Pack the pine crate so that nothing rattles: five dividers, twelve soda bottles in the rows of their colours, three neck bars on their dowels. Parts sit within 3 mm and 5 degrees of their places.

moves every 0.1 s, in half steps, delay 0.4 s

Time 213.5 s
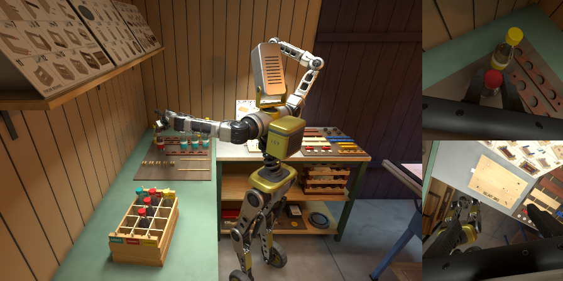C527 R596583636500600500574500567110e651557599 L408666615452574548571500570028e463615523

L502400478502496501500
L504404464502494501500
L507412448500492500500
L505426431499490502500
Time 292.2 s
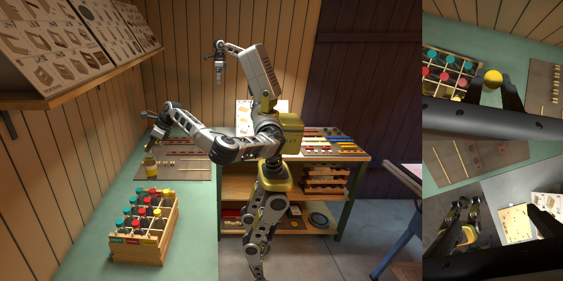C527 R508584611500600500503500600110e573557625 L434622461444582497496500600028e516595415

R501500502 L501498502 B500500531
B500500524
B500500517
R503500503 L499496504 B500500510
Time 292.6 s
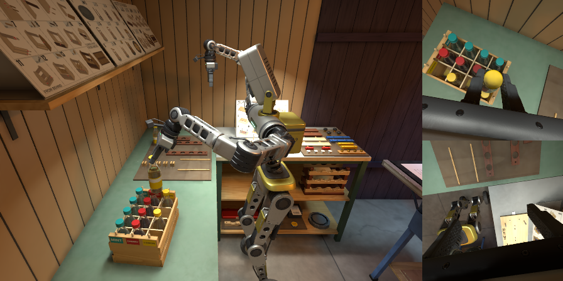C527 R496584600500600500489500599110e558557623 L443622441444582490482500598028e531595407

hold
hold
R500500500
hold
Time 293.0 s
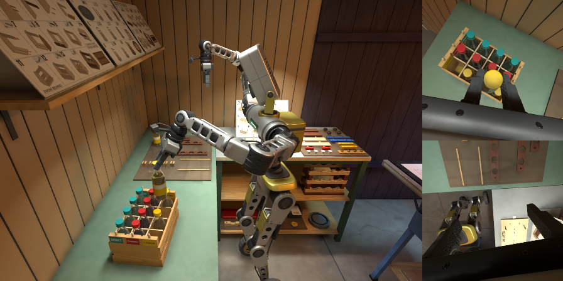C527 R492584595500600500483500599110e553558622 L448622434445583487476500597028e537595404

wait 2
L504520493
L508546488
L507568490
L503574497
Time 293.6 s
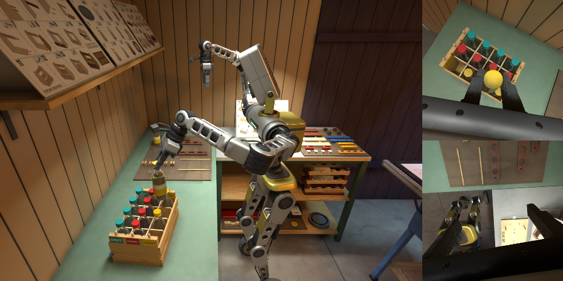C527 R492584595500600500483500599110e553558622 L448622434445582486476500597028e537595404

L499566502
L499554502
L502554501
L502562499
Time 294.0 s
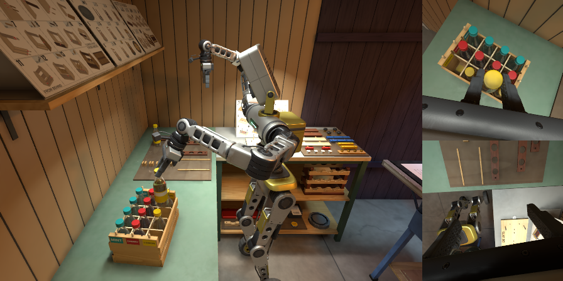C527 R492584595500600500483500599110e553558622 L449636432445582486476500597028e539601401

L502574501e501524496
L502580501e498520499
L502566501e498522499
L502546501e495520503
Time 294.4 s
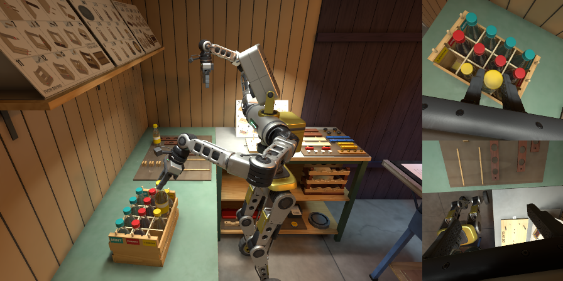C527 R492584595500600500483500599110e553558622 L449648432445582486476500597028e540607400

L499528502e495510503
L500516500
hold
L502500501
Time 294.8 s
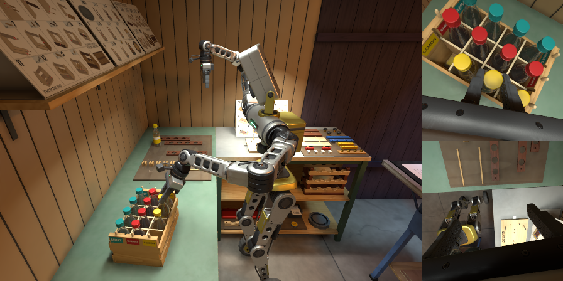C527 R492584595500600500483500599110e553558622 L449663432445582487476500597028e539612400

hold
hold
L500500500500500500510
L500500500500500500509
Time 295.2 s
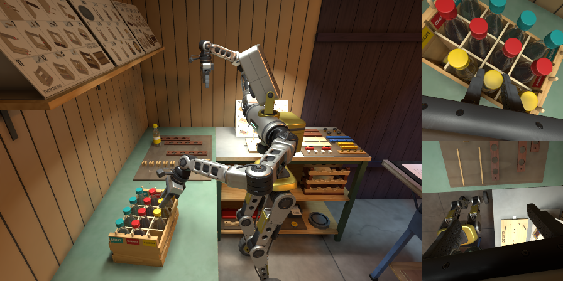C527 R492584595500600500483500599110e553558622 L449667432445582487476500597028e539612400

hold
hold
L502486501
L502458501
L494440486499498502500
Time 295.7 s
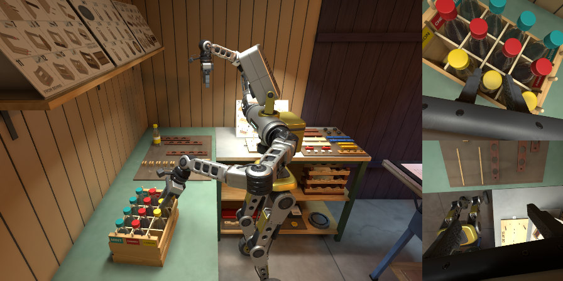C527 R492584596500600500483500599110e553558622 L449667432445582486476500597037e539612400

L479442459498494506500
L465458432497490510529
L456482413495488511500
L451498403494486513500
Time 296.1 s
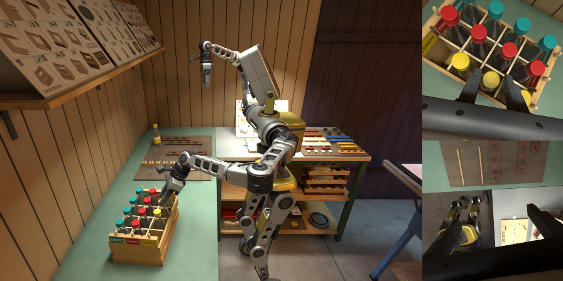C527 R492584596500600500483500599110e553558622 L448659431445582486476500597037e540610400

L449504400494486515500e493502504
L449504400494486515500e485502508
L449500400494486515500
L451504403494486513500
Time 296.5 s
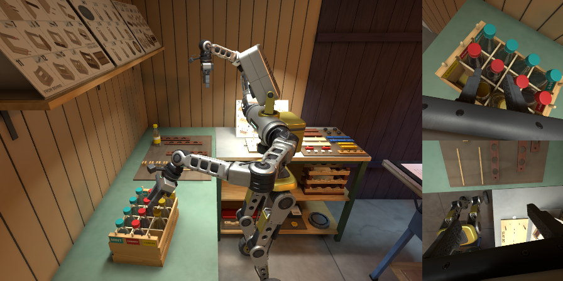C527 R492584596500600500483500599110e553558622 L439653413440577478467501594037e540610400

L452504405494486513500
L459504418494488513500
L470502437497492510500
L481500463498494506500
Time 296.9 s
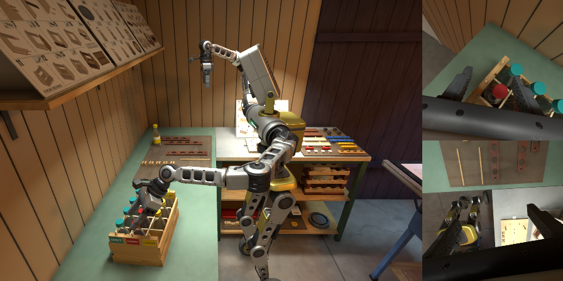C527 R492584596500600500483500599110e553558622 L428654391435569469457501590066e535612403

L492500485
hold
hold
hold
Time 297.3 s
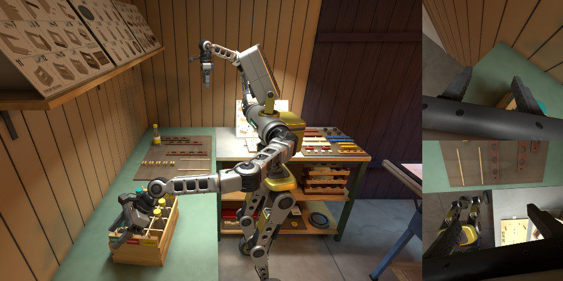C527 R492584595500600500483500599110e553558622 L421655377433564462451500587066e529614407

B500500498
B500500493
B500500485
L499500502 B500500477
L497500503 B500500469
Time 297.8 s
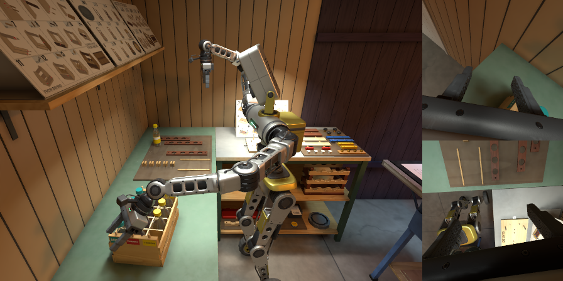C527 R492584596500600500483500599110e553558622 L421655377433564462451500587066e529614408

R501500502 B500500462
B500500455
L499500502 B500500449
B500500443
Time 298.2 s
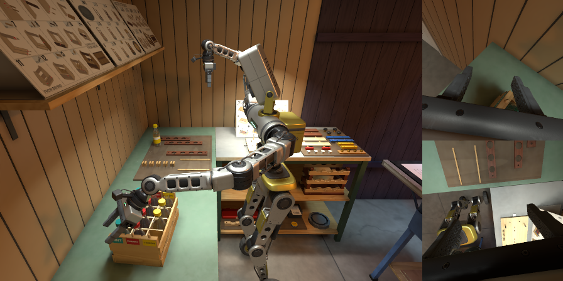C527 R497584601500600500490500599110e560558624 L411655388431564467457500590066e521615412

B500500438
B500500433
R502500501 L499498502499502502500 B500500429
B500500425
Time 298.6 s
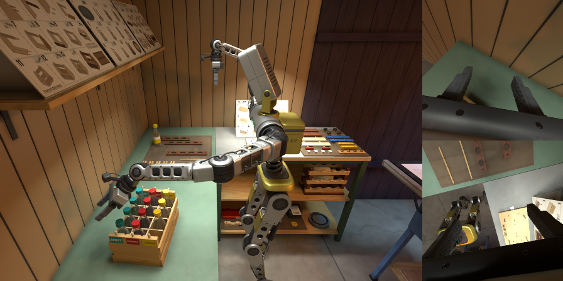C527 R511584614500600500505500600110e576558626 L392655416426564478471500596066e505615423

L500500500500500500500 B500500423
B500500421
B500500419
B500500419
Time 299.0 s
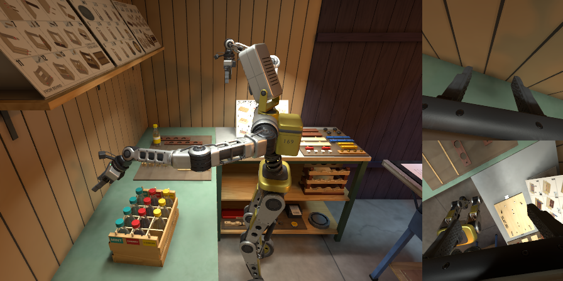C527 R533584627500600500527500596110e599558624 L374655460423563495494500600066e485615442

B500500419
B500500420
B500500422
B500500425
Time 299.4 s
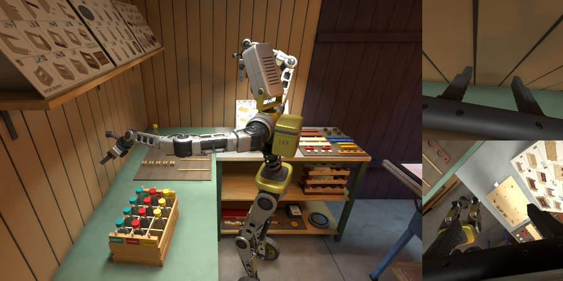C527 R561584635500600500550500587110e625558617 L366655514424564514518500598066e469615468

B500500429
B500500433
B500500437
L501500498 B500500442
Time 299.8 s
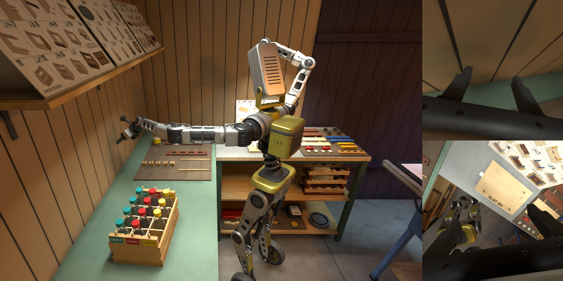C527 R589584637500600500570500572110e646558603 L370655566430564532541500591066e459615497

B500500448
L499500498 B500500455
R498500499 B500500461
B500500468
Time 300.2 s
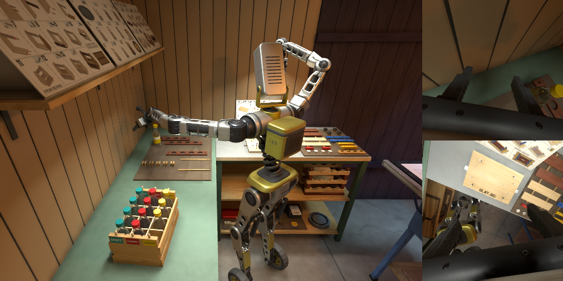C527 R612584633500600500582500557110e661558589 L383655606438564545559500581066e457615521

L499500498 B500500476
B500500484
R498500501 L497500497 B500500492
hold
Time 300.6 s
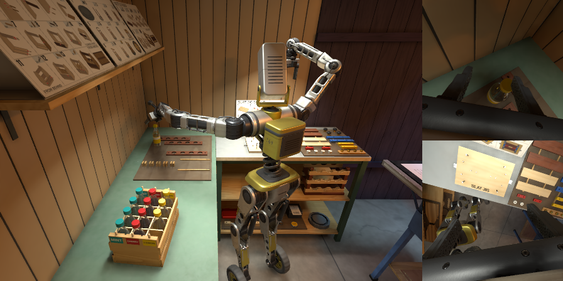C527 R627584628500600500589500545110e669558578 L397655632444564553569500573066e458615536

hold
hold
hold
L496518499500500500482
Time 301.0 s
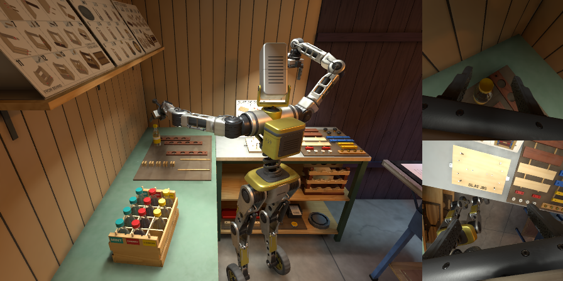C527 R629584627500600500590500543110e671558576 L398655635445564554570500571066e458615540

L494536500500502500500
L496546501
L498548499
L498540499
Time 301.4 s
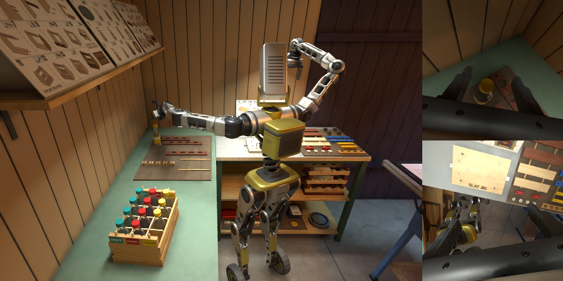C527 R629584627500600500590500543110e671558576 L398657635445564554570500571048e458615540

L500526500
L502514501
hold
L500500500
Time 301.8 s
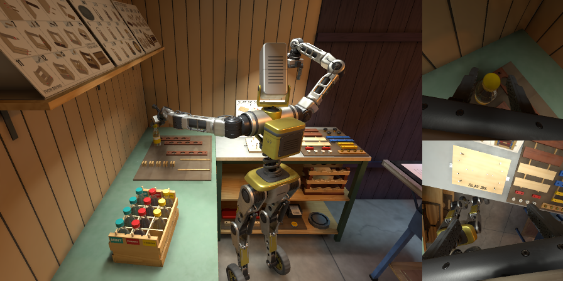C527 R629584627500600500590500543110e671558576 L397666635446564555571500570048e459620541

hold
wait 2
L500500500500500500460
L500500500500500500460
L500500500500500500470
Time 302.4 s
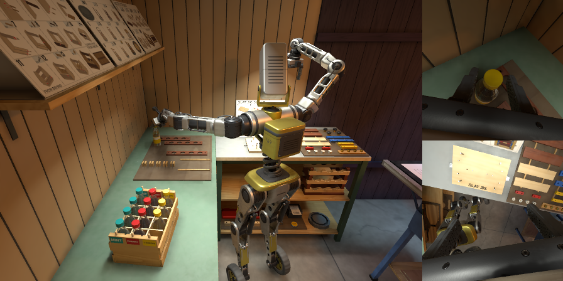C527 R629584627500600500590500543110e671558576 L397668635446564555571500570048e459621541

hold
L500486500
L500464500
L502434501
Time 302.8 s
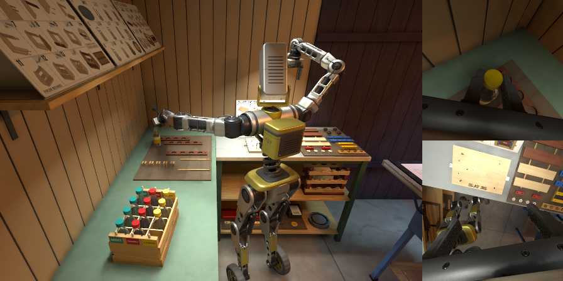C527 R629584627500600500590500543110e671558576 L397668635446564555571500570028e459621541

L505412497
L512402493
L520400487502502501500
L533404480502504501500
L545412473500504500500
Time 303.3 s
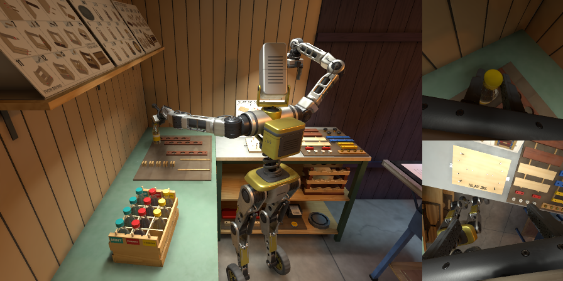C527 R629584627500600500590500543110e671558576 L398658635446564555571500570028e458615540

L559424467500504500500
L569438461501506502500e486476438
L577452455502508501500e488478438
L583464451500508500500
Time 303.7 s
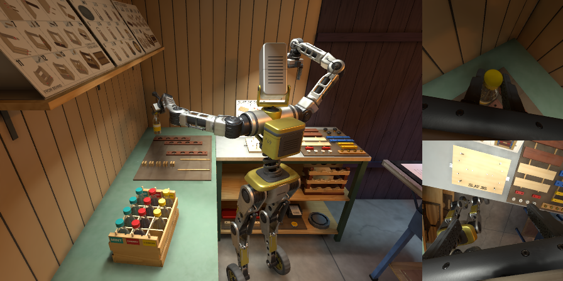C527 R629584627500600500590500543110e671558576 L403637631447564555572500569028e455607531

L585476451500506500500
L582486453500506500500
L570494458500506500500
L555496468
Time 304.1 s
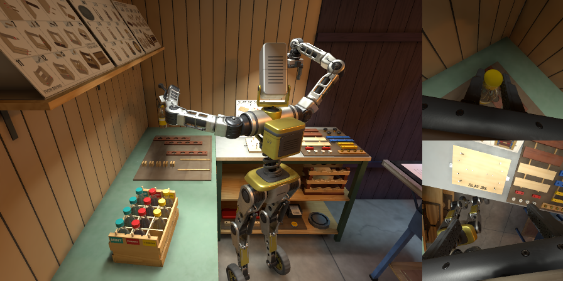C527 R629584627500600500590500543110e670558576 L419624622449564558575500566028e453603518

L535500481500504500500
hold
hold
hold
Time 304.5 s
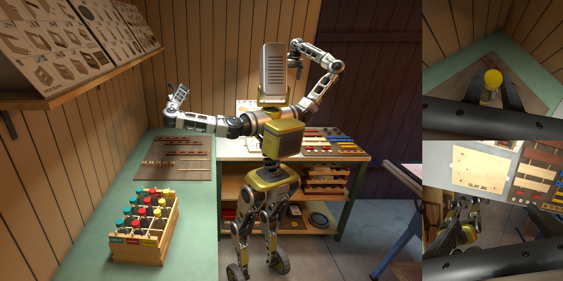C527 R629584627500600500590500543110e670558576 L436622612452564560578501563028e452603509

hold
B500500502
B500500507
B500500515
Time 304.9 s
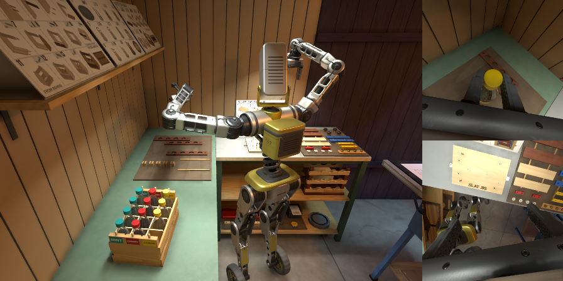C527 R629584627500600500590500543110e670558576 L438622611453564560579501561028e452603508

L501498498502500501500 B500500523
B500500530
R498500499 B500500537
L501498498 B500500544
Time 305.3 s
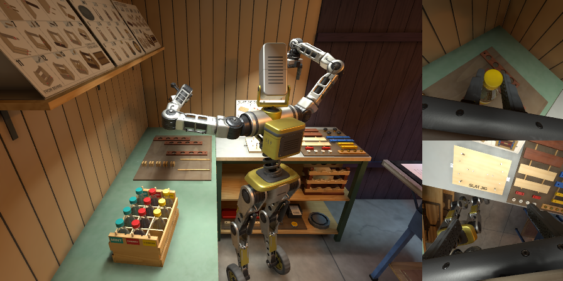C527 R625584628500600500589500546110e669558578 L436622606451564559577501564028e452603506

L499498498 B500500550
L499498498500498500500 B500500556
B500500562
R500500500 B500500566
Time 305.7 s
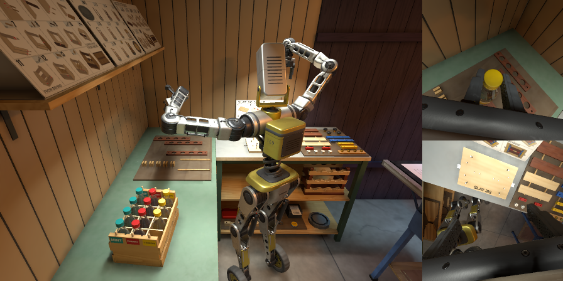C527 R611584633500600500582500557110e662558587 L426622588444563553569500573028e455604491

L501498498 B500500570
B500500574
B500500577
R500500500 B500500579
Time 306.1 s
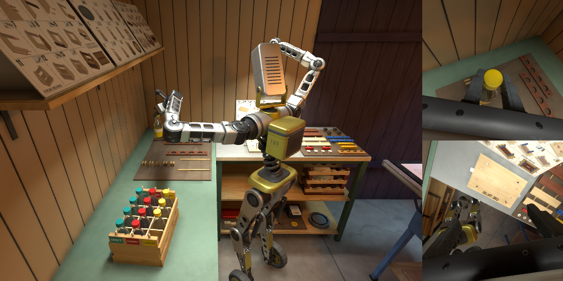C527 R592584637500600500572500570110e648558601 L417622560435564542555500584028e462604468

B500500580
B500500581
B500500581
B500500580
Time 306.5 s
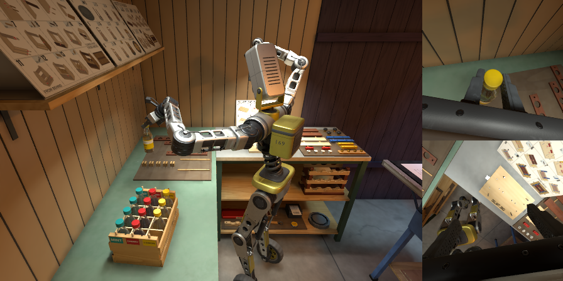C527 R564584636500600500553500585110e627558615 L412622520427564525533500594028e478604441

B500500579
B500500577
B500500573
B500500569
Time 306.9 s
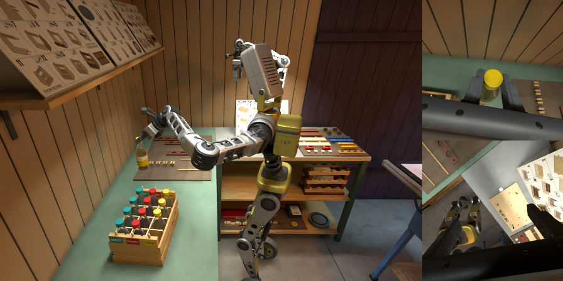C527 R536584628500600500530500595110e602558623 L418622478423564507509500600028e502604418

B500500565
B500500560
B500500555
B500500549
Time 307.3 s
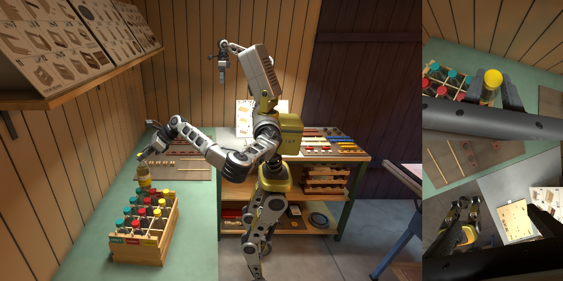C527 R513584615500600500508500600110e578558625 L432622442424564489486500599028e527604403

R501500502 L499498502 B500500542
B500500535
R501500502 B500500528
L499498502 B500500521
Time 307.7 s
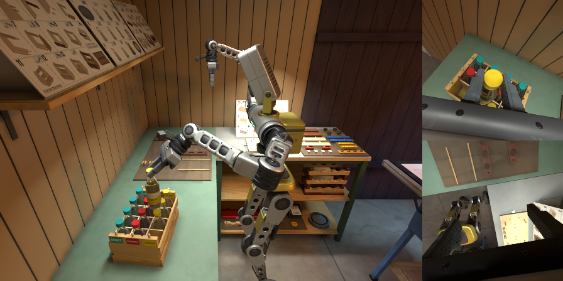C527 R497584602500600500490500600110e560558623 L448622417427564476469500595028e548604395

B500500513
R501500502 L499498504
hold
hold
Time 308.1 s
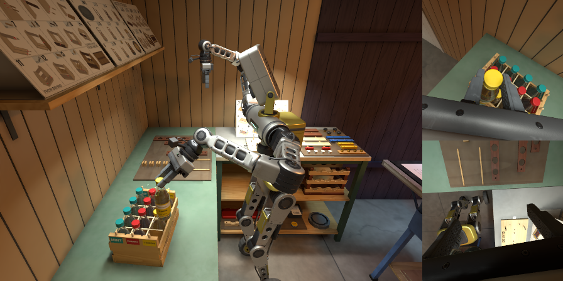C527 R491584594500600500481500598110e551558621 L457622406429564469460500592028e560604393

hold
hold
L477500493
L452506486
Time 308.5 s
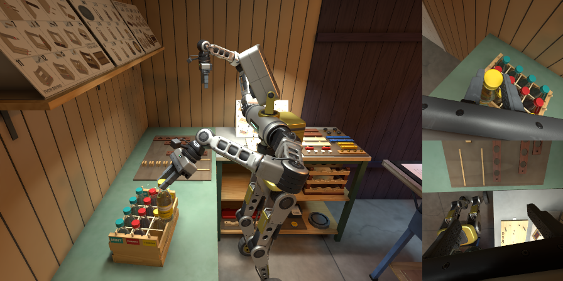C527 R490584593500600500481500598110e550558621 L458622405430564469460500591028e560604393

L442522484
L447540483
L470560489
L492572498
L501566502
